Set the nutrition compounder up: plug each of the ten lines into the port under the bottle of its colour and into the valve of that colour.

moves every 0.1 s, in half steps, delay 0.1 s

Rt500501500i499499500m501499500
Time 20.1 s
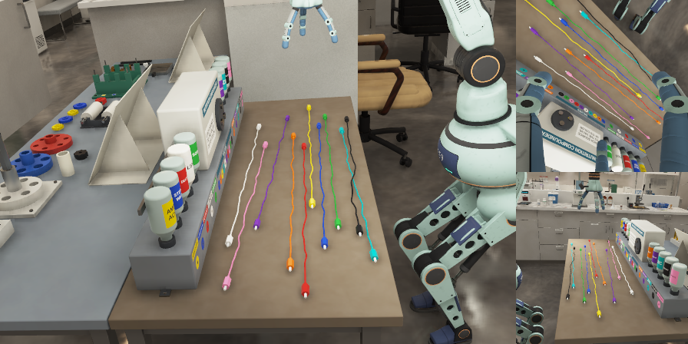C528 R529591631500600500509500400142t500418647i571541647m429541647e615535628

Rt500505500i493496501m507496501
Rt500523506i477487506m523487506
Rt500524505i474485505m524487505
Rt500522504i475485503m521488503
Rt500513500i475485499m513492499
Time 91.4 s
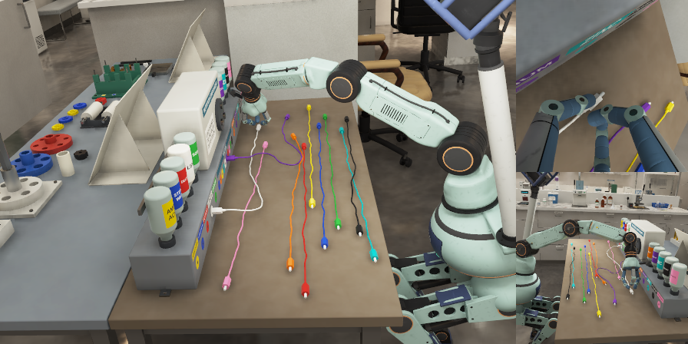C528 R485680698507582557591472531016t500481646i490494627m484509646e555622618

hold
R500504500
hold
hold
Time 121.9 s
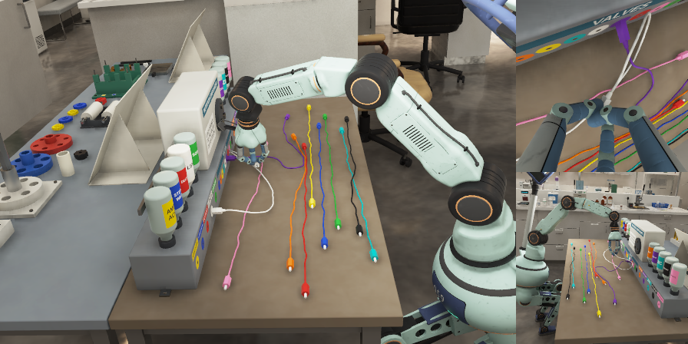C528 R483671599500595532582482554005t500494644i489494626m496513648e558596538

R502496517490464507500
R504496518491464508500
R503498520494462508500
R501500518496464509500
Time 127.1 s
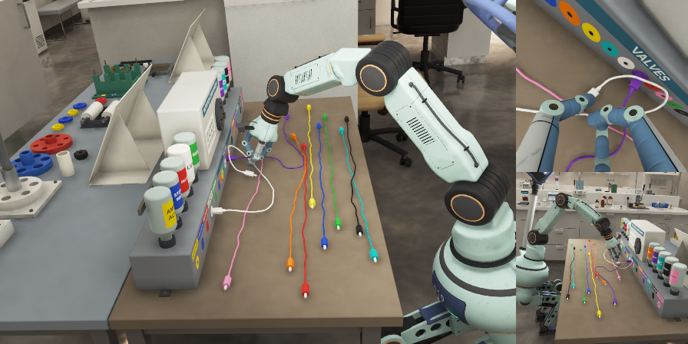C528 R479675609454588508497490599017t500481647i490494626m484510646e566592546

hold
hold
hold
hold
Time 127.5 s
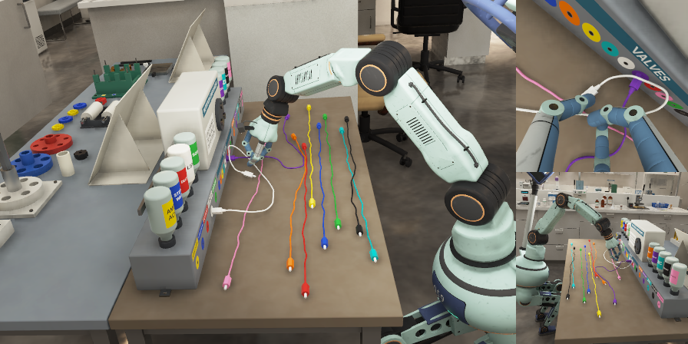C528 R479675609454588508497490599017t500481647i490494626m484510646e566592546

hold
hold
hold
hold
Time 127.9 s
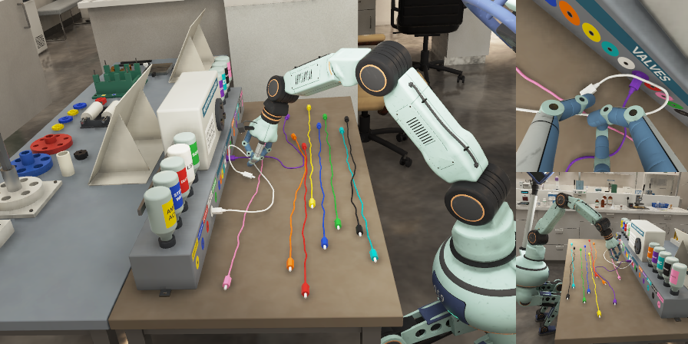C528 R479675609454588508497490599017t500481647i490494626m484510646e566592546

hold
hold
hold
hold
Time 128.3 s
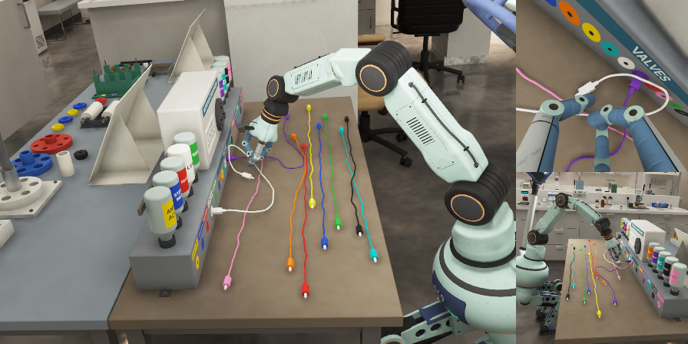C528 R479675609454588508497490599017t500481647i490494626m484510646e566592546

hold
hold
hold
hold
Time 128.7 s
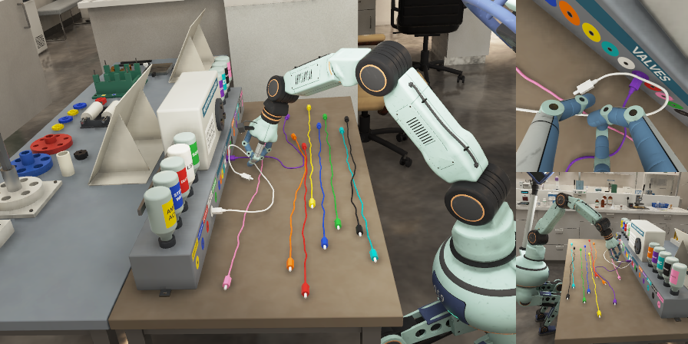C528 R479675609454588508497490599017t500481647i490494626m484510646e566592546

hold
hold
hold
hold
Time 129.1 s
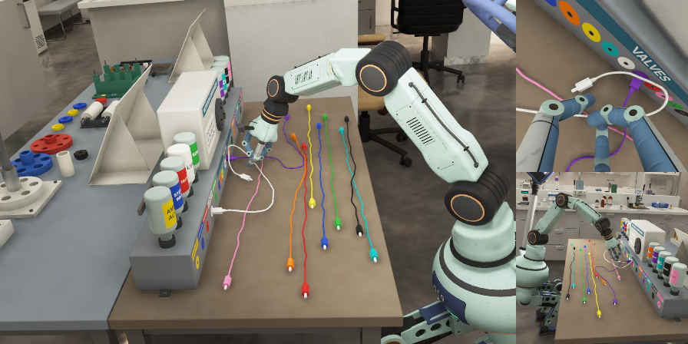C528 R479675609454588508497490599017t500481647i490494626m484510646e566592546

hold
hold
hold
hold
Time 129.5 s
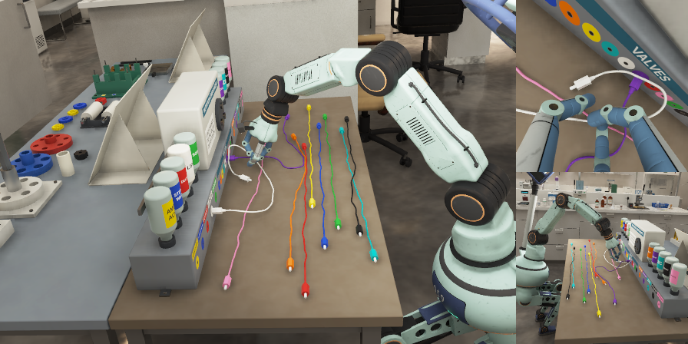C528 R479675609454588508497490599017t500481647i490494626m484510646e566592546

hold
hold
hold
hold
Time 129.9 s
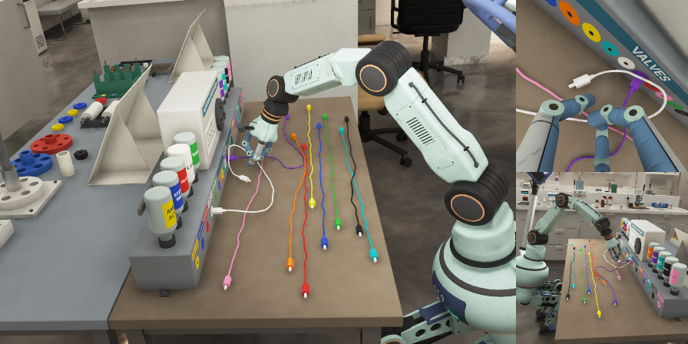C528 R479675609454588508497490599017t500481647i490494626m484510646e566592546

hold
hold
R493504487507508500500
R482508474515516504500
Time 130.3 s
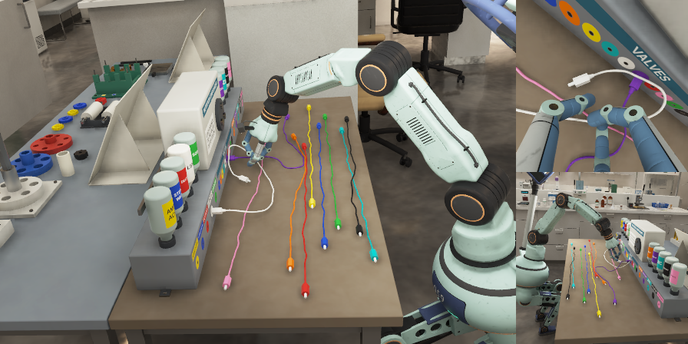C528 R479675609454588508497490599017t500481647i490494626m484510646e566592546

R476512462519522505500
R476516462521524506500
R480522467518522506500
R485528476514516505500
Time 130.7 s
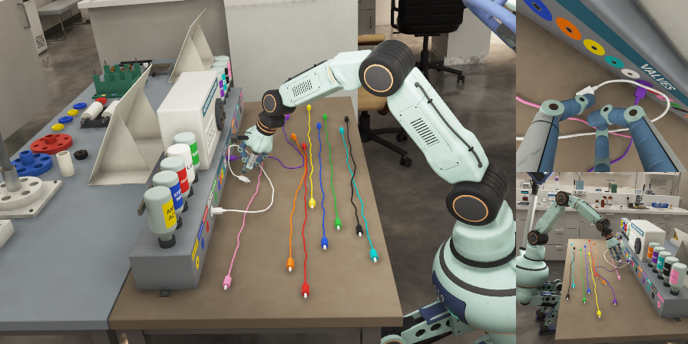C528 R475677603454585526512477597017t500481647i490494626m484510646e566589537

R493526490508508503500
R497518498
R502510501
hold
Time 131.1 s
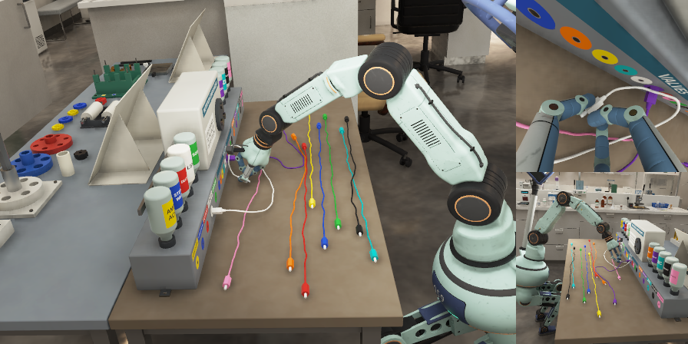C528 R473682600454582535520471594017t500481647i490494627m484510646e564590535

hold
R500500500
Rt500510500m508495500
Rt500511500m511494499
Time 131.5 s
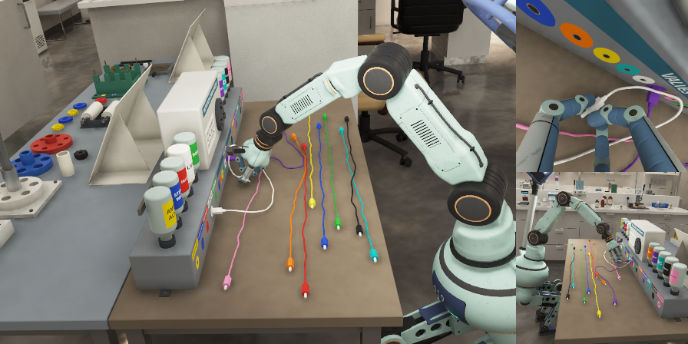C528 R473683600454582535520472594017t500481647i490494627m484510646e564590535

Rm510494499
Rt500509498m510494497
Rt500512496m514489493
Rt500514494m514488492
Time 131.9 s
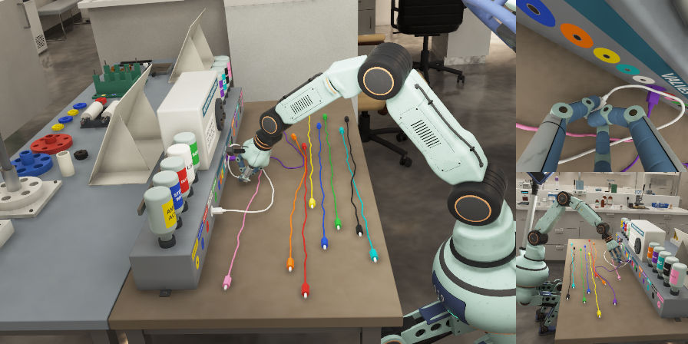C528 R473683600454582535520472594008t500489648i490494627m490508648e564590535

Rt500515492
Rt500514491
Rt500513490
hold
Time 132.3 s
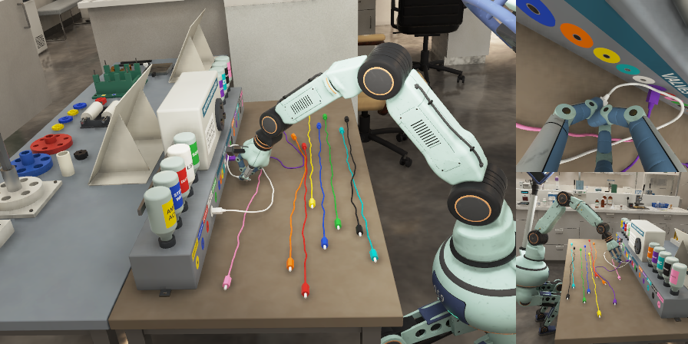C528 R473683600454582534520472594005t500493647i490494626m492511649e564590535

hold
hold
R504490498502502501500
R511478499
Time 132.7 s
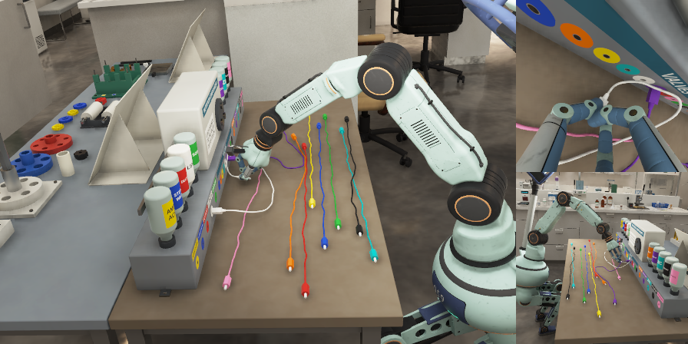C528 R473683600454582535520472594005t500493645i490494626m493511649e564590535

R518470496499510502500
R525468494492520501500
R529476489488526499500
R533484487488530499500
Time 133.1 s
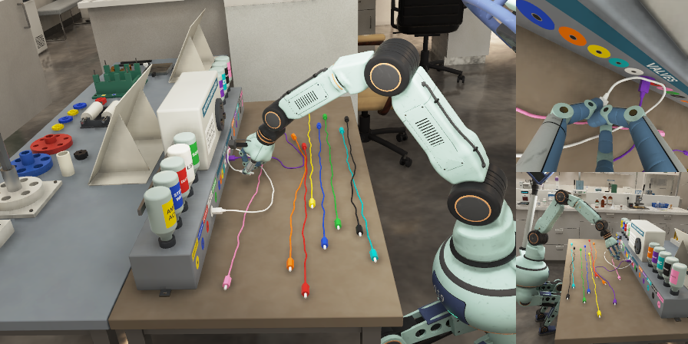C528 R476678600455582537525472593005t500493645i490494626m493511648e568587532

R531492486490532497500
R531496486490534497500
R527500485491534496500
R527500485494536495500
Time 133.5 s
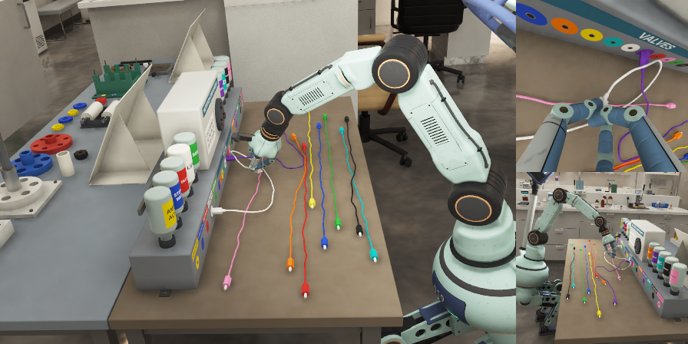C528 R484675597466586539548480585005t500493645i490494626m494512648e571585529

R527500485495536496500
R527502485498534496500
R525502487502534497500
R525502487504534498500
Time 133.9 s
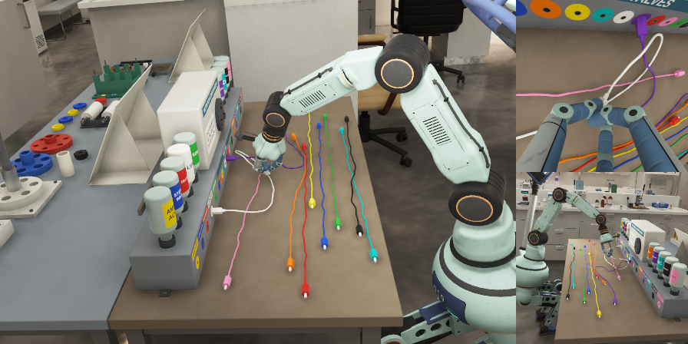C528 R491675594480588543569481570005t500493645i490494626m494512648e572584527

R528504483506536499500
R528506483506536499500
R531508483508534499500
R533512483511532499500
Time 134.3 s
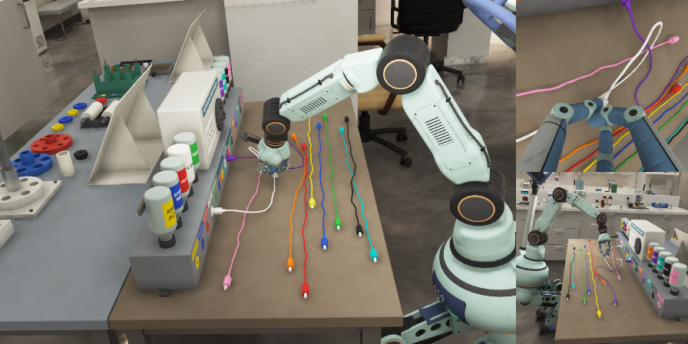C528 R497676591492586550584478550005t500493645i490494626m494512648e572584525

R531518483511526496500
R524524488508518493500
R512526494504510495500
R505522496501504496500
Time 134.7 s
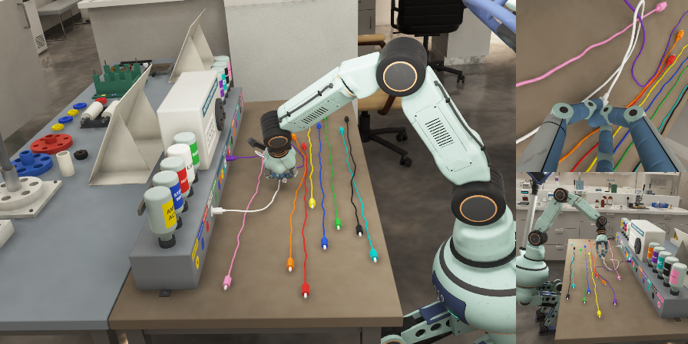C528 R503679588504582557591474532005t500493645i490494626m494512648e570585523

R501512498
R500506500498500499500
hold
hold
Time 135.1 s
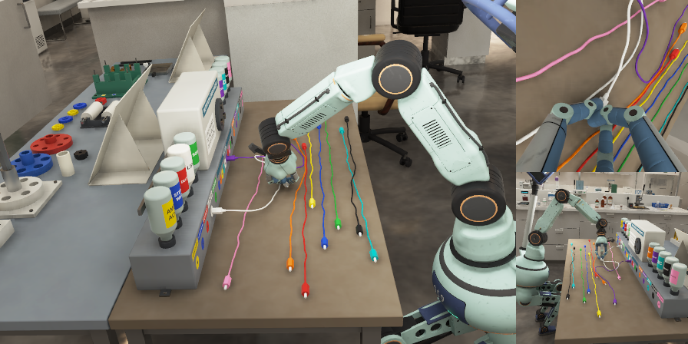C528 R504682587508582557591471529005t500493645i490494626m494512648e568586524

Rt500490500m496501500
Rt500484499m490506500
Rt500486497m489507500
Rt500492500m493505501
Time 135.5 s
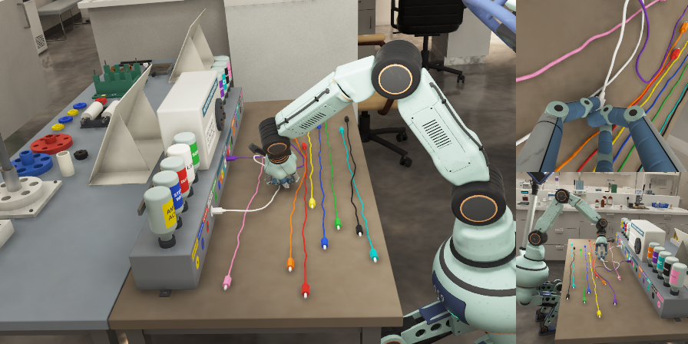C528 R504683587508582557591471529011t500485645i490494626m491512648e568586524

Rt500501501m500500501
Rt500503503m501495500
Rm500494499
Rm499495498
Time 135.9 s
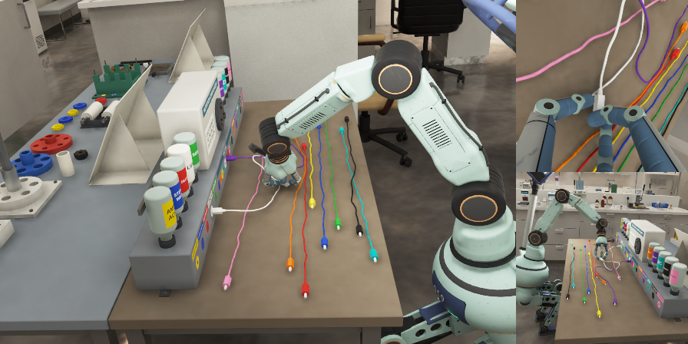C528 R504682587508582557591471530019t500480645i490494626m486515649e568586524

hold
Rt500501500
hold
hold
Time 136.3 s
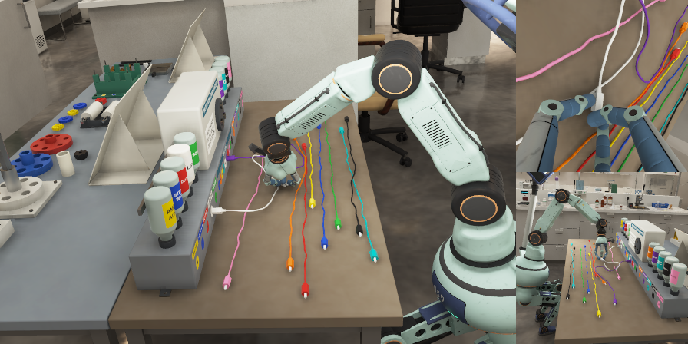C528 R504682587508582557591471530017t500481646i490494626m485510647e568586524

R500486500500496500500m499500500
R500474500500492497500m499499500
R500478500496486489500t500499500
R499488502490478480500
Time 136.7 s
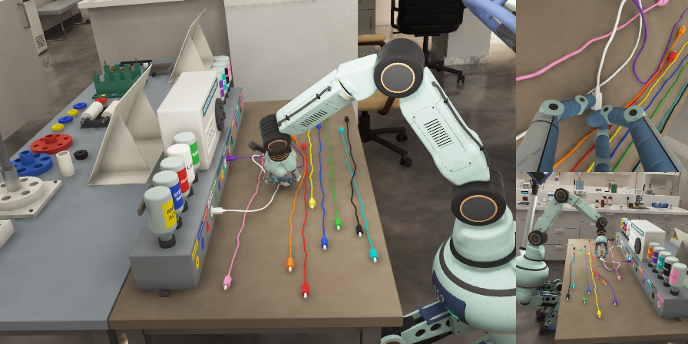C528 R504680587507582557590470532017t500482646i490494626m484510647e570585523

R498494503488474476500
R499496502488474476500
R499496502488474476500
R500496503487474477500
